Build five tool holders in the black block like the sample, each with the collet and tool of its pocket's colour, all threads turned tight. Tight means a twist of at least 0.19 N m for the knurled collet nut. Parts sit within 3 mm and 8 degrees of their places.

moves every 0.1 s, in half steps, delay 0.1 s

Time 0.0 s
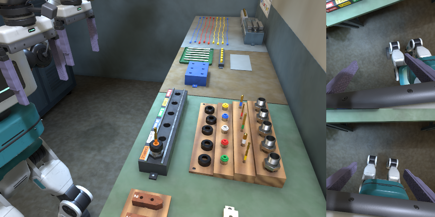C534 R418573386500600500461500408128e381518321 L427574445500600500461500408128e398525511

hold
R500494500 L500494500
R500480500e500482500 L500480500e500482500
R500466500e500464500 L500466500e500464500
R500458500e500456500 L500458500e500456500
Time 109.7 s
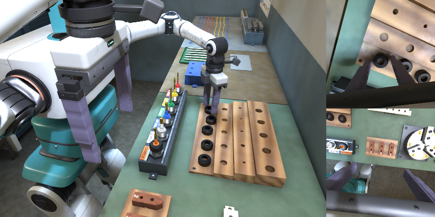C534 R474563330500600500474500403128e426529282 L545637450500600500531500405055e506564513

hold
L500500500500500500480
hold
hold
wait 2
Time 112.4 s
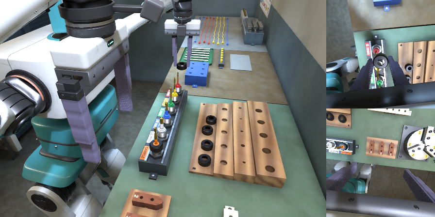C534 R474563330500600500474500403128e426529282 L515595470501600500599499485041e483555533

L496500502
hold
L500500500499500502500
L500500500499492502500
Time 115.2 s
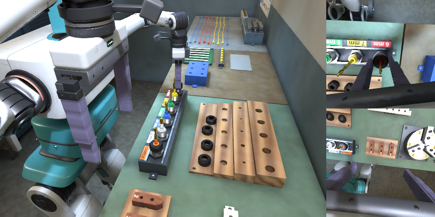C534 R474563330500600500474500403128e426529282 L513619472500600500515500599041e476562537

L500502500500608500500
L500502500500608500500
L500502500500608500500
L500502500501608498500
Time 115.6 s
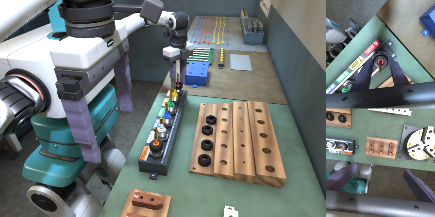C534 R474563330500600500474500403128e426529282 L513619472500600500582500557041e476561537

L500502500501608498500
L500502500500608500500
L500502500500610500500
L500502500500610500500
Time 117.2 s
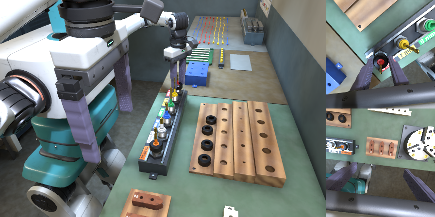C534 R474563330500600500474500403128e426529282 L513619472500600500432500427041e476562537

hold
hold
hold
L500500500500500500500
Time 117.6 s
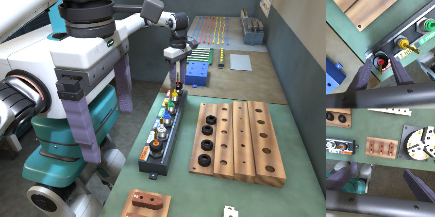C534 R474563330500600500474500403128e426529282 L513620472500600500432500426050e476562537

hold
hold
L500500500500454500500
L500500500500408500500
L500500500500390500500
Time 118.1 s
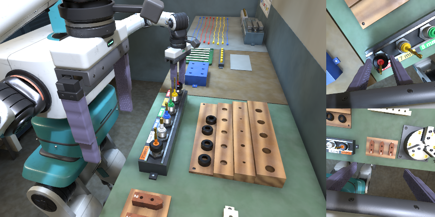C534 R474563330500600500474500403128e426529282 L513620472500600500451500413050e476562537

L500500500500388500500e498494499
L500500500500390500500
L500500500499390502500
L500502500499390502500
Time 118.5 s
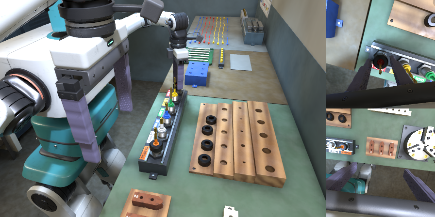C534 R474563330500600500474500403128e426528282 L513620472500600500531500405050e476561537

L500500500500388500500
L500500500500388500500
L500500500500390500500
L500500500500390500500
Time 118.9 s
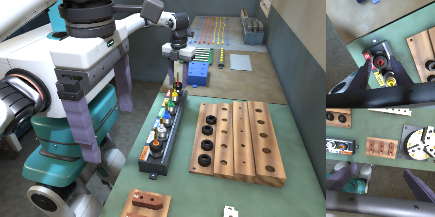C534 R474563330500600500474500403128e426528282 L513620472500600500595500469050e477562537

L500500500500390500500
L500500500498390499500
L500500500498388499500
Re499500502 L500500500500388500500e497492501
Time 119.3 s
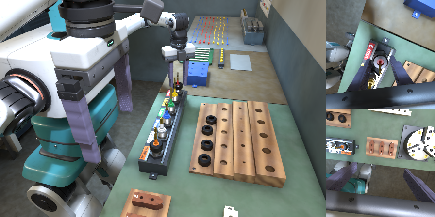C534 R474563330500600500474500403128e426528282 L513620472500600500587500550050e476562537

L500500500500390500500
L502500501500390500500
L499502502500390500500
L500500500500390500500
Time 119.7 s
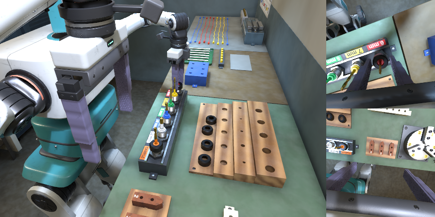C534 R474563330500600500474500403128e426528282 L513620472500600500532500595050e476561537

L500500500500390500500
L500500500500388500500
L500500500500388500500
L500500500500390500500
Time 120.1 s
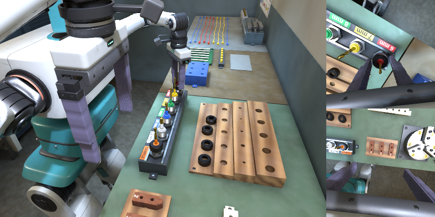C534 R474563330500600500474500403128e426528282 L513620472500600500442500582050e476561537

L500500500500390500500
L500500500500390500500
L500500500500396500483
L500500500500432500500
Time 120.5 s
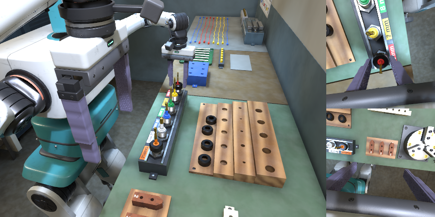C534 R474563330500600500474500403128e426528282 L513620472500600500403500524050e476562537

L500500500500474500500
L500500500500494500500
hold
hold
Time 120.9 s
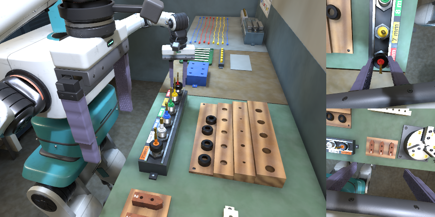C534 R474563330500600500474500403128e426528282 L513620472500600500400500502040e476562537

hold
L501500498500500500490
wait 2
L500502500500548500500
L500502500500594500500
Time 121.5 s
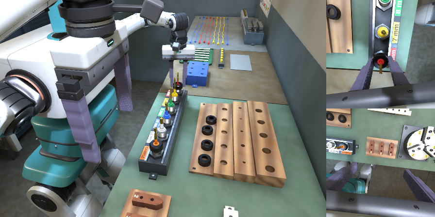C534 R474563330500600500474500403128e426528282 L513620472500600500400500502040e477562537

L500502500500610500500
L500502500500610500500
L500502500500610500500
L500502500500612500500
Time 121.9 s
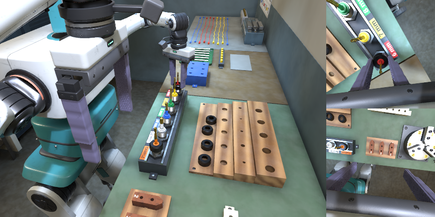C534 R474563330500600500474500403128e426528282 L513620472500600500429500570040e476562537

L500502500500612500500
L500502500500612500500
L500502500500612500500
L500502500500610500500
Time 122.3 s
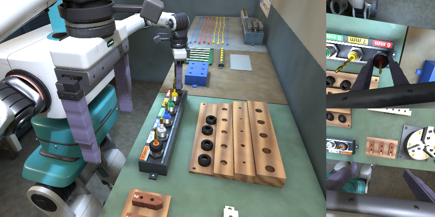C534 R474563330500600500474500403128e426528282 L513620472500600500505500600040e476562537

L499502502500610500500
L499502502501612498500e497494501
L499502502501612498500
L501502503500610500500
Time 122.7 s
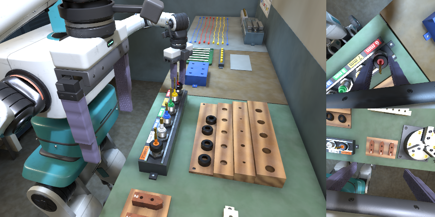C534 R474563330500600500474500403128e426528282 L513620472500600500577500564040e476562537

L502502501502610501500
L502502501501612498500
L502502501501612498500
L502502501501612498500
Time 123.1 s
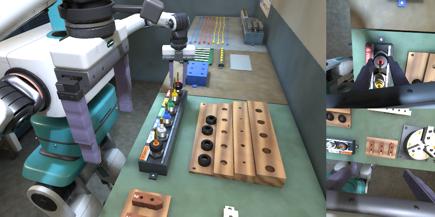C534 R474563330500600500474500403128e426528282 L513620472500600500599500485040e476562537

L502502501500612500500
L502502501500610500500
L502502501501610498500
L502502501501612498500
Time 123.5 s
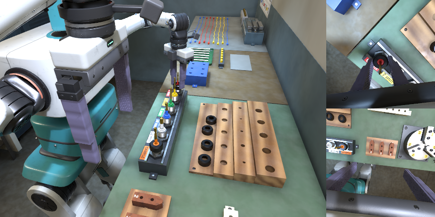C534 R474563330500600500474500403128e426528282 L513620472499600500556500417040e477563537

L502502501500612500500
L503502499500612500500
Re499500502 L503502499500612500500e497494501
L503502499500604500510
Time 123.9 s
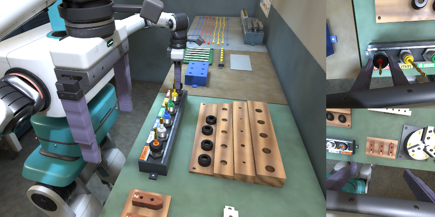C534 R474563330500600500474500403128e426528282 L513620472500600500476500403040e477563537

L503502499500564500500
L503502499500524500500
hold
hold
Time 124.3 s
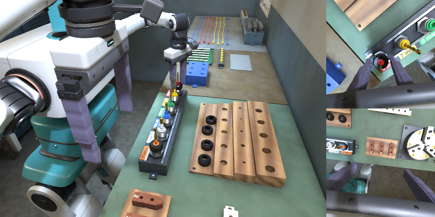C534 R474563330500600500474500403128e425528282 L513620472500600500432500427050e477562537

hold
L500498500498452499500
L500498500498406499500
L498500499500390500500
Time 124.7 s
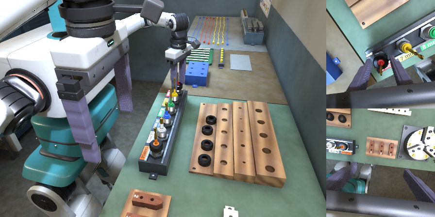C534 R474563330500600500474500403128e425528282 L513620472500600500451500413050e476562537

L500500500500390500500
L500500500500390500500
L500500500499390502500
L500500500499390502500
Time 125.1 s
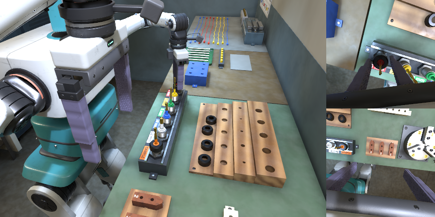C534 R474563330500600500474500403128e425528282 L513620472500600500531500405050e476562537

L500500500500388500500
L500500500500388500500
L500500500500390500500
L500500500500390500500
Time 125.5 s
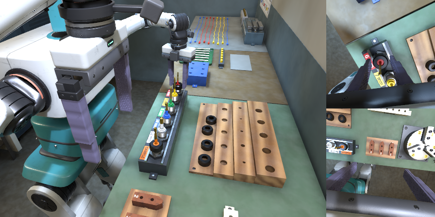C534 R474563330500600500474500403128e425528282 L513620472500600500591500459050e477563537

Re499500502 L500500500500390500500e497492501
L500500500500390500500
L500498500498388499500
L500502500500388500500
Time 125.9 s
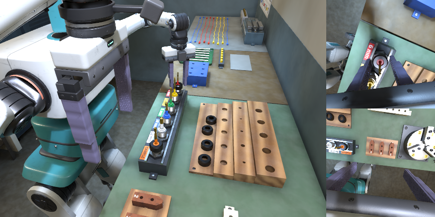C534 R474563330500600500474500403128e425528282 L513620472500600500592500540050e477562537

L500502500500390500500
L500500500500390500500
L500500500500390500500
L500500500500390500500
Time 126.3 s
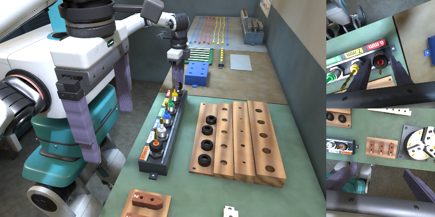C534 R474563330500600500474500403128e425528282 L513620472500600500532500595050e476562537

L500500500500390500500
L500500500500388500500
L500500500500388500500
L500500500500390500500
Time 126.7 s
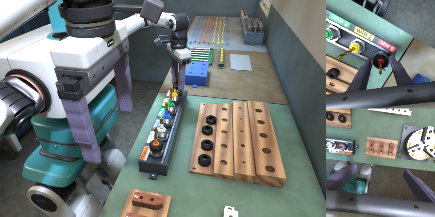C534 R474563330500600500474500403128e425528282 L513620472500600500451500587050e476563537

L500500500500390500500
Re502500501 L500500500500390500500e500494500
L500500500500396500483
L500498500500432500500
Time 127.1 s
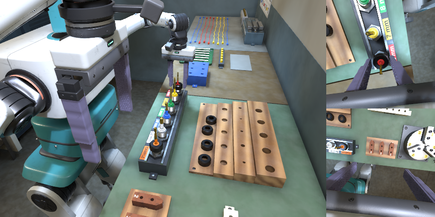C534 R474563330500600500474500403128e425528282 L513620472500600500403500524050e476562537

L498500499500474500500
L500500500500494500500
hold
hold
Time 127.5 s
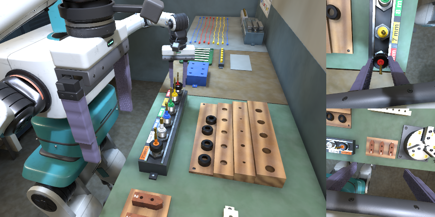C534 R474563330500600500474500403128e425528282 L513620472500600500400500502041e476562537

L500500500500500500490
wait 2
L500500500500548500500
L500500500500594500500
L500500500500610500500
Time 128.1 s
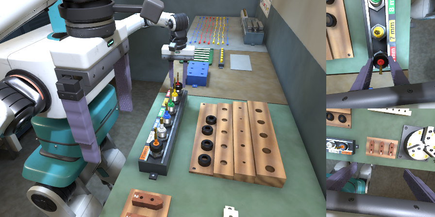C534 R474563330500600500474500403128e425528282 L513620472500600500404500526041e476562537

L500500500500610500500
L500500500500610500500
L500500500500612500500
L500500500500612500500
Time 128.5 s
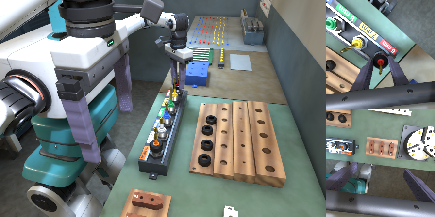C534 R474563330500600500474500403128e425528282 L513620472500600500464500593041e476563537

L500500500501612498500
L500500500501612498500
L500500500500610500500e501494498
Re503504499 L500500500502610501500
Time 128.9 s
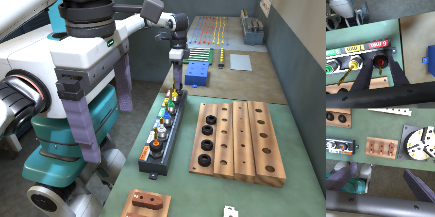C534 R474563330500600500474500403128e425528282 L513620472500600500535500594041e476563537

Re503506499 L500500500500612500500e501496498
L500500500500612500500
L500500500501612498500
L500500500501612498500
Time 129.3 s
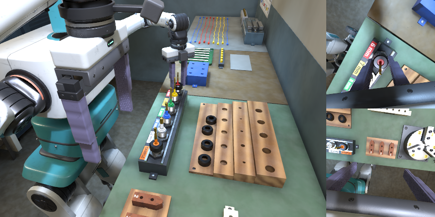C534 R474563330500600500474500403128e426528282 L513620472500600500593500537041e476562537

L502500501500610500500
L502500501500610500500
L500500500501612498500
L500500500501612498500
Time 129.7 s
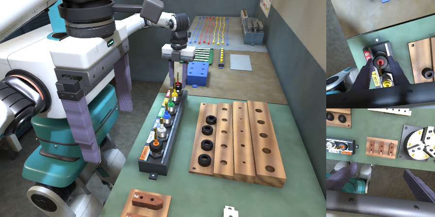C534 R474563330500600500474500403128e426528282 L513620472500600500584500447041e476562537

L502500501500612500500
L502500501500612500500
L500500500498610499500
L500500500499610497500
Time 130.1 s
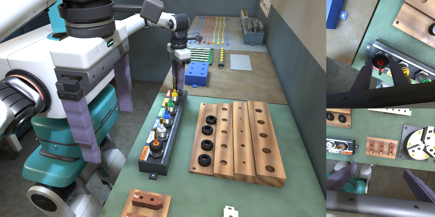C534 R474563330500600500474500403128e426528282 L513620472500600500527500404041e477563537

L501500498501612498500
Re500500500 L501502498500612500500e500494500
L500500500500604500510
L500500500500564500509
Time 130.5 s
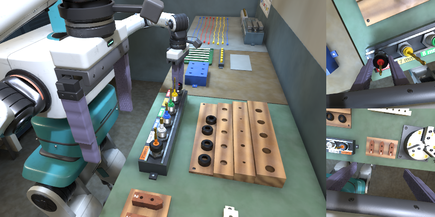C534 R474563330500600500474500403128e426528282 L513620472500600500447500415041e476562537

L500500500500522500500
L500500500500504500500
hold
hold
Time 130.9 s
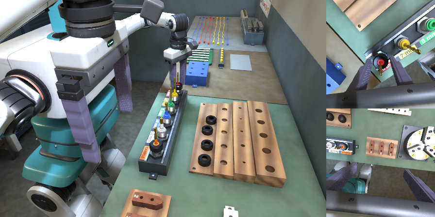C534 R474563330500600500474500403128e426528282 L513620472500600500432500427050e476562537

L500500500500456500500
L500500500500412500500
L500500500500396500500
L500500500500396500500
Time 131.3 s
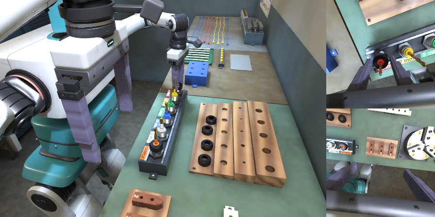C534 R474563330500600500474500403128e426528282 L513620472500600500468500405050e476562537

L500500500498396499500
L500500500498398499500
L500500500500398500500
L500500500499396502500
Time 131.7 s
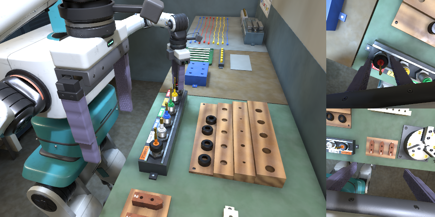C534 R474563330500600500474500403128e426528282 L513620472501600500543500410050e476563537

L500500500499396502500
L500500500500396500500
L500500500500396500500
Re500500500 L500500500500396500500e497492501
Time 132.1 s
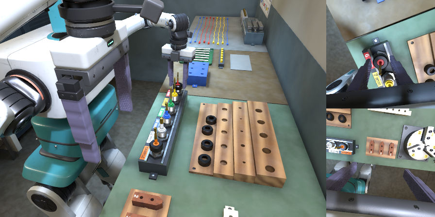C534 R474563330500600500474500403128e426528282 L513620472500600500594500466050e477563537

L500500500500396500500
L501500498498396499500
L500502500500396500500
L500500500500396500500
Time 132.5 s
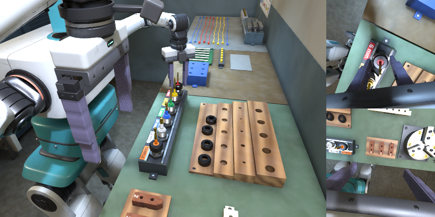C534 R474563330500600500474500403128e426528282 L513621472500600500590500543050e476562537

L500500500500396500500
L500500500500396500500
L500500500500396500500
L500500500500398500500
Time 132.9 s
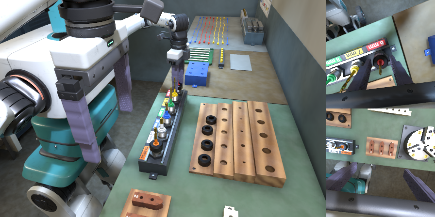C534 R474563330500600500474500403128e426528282 L513621472500600500534500594050e476562537

L500500500500398500500
L500500500500396500500
L500500500500396500500
L500500500500396500500
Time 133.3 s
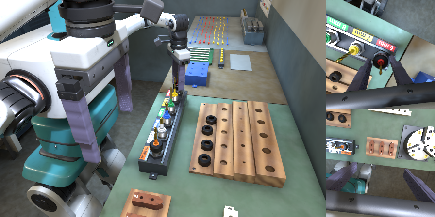C534 R474563330500600500474500403128e426528282 L513621472500600500450500586050e476563537

L500500500500396500500
L500500500500402500483
Re500500500 L500500500500438500500e500492500
L500500500500476500500
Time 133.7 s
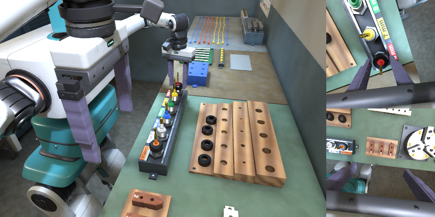C534 R474563330500600500474500403128e426528282 L513621472500600500409500540050e476563537

L500498500500494500500
hold
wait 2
L500498500500500500490
hold
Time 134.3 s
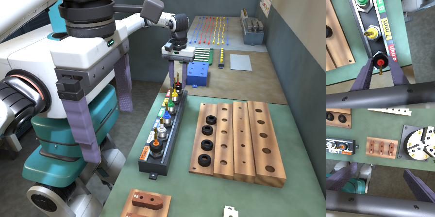C534 R474563330500600500474500403128e426528282 L513621472500600500406500535041e476562537

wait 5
L500496500500546500500
L500496500500592500500
L500498500500608500500
L500498500501610498500
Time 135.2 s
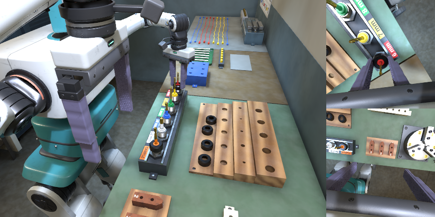C534 R474563330500600500474500403128e426528282 L513621472500600500438500578041e476562537

L500498500501610498500
L500498500500610500500
L500498500500610500500
L500498500500610500500
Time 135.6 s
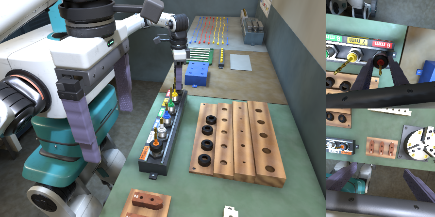C534 R474563330500600500474500403128e426528282 L513621472500600500516500599041e476562537

L500498500500610500500
L500498500500610500500
L500498500500610500500
L500498500500610500500
